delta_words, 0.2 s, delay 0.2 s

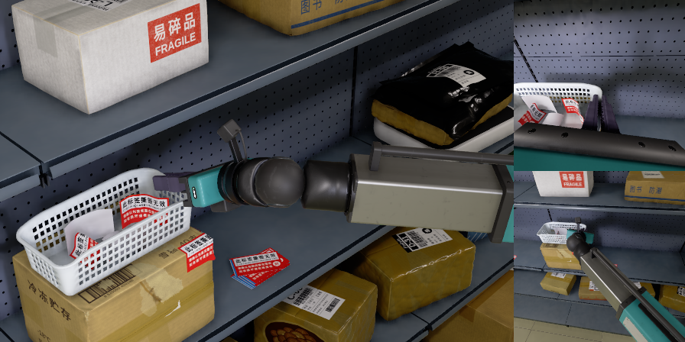R -161 783 1199, -71 38 60, 69 17 70, 7. Camera 1016, 0 54 84, 100 1 0

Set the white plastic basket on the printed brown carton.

R right 0 tipaway 0 open 23
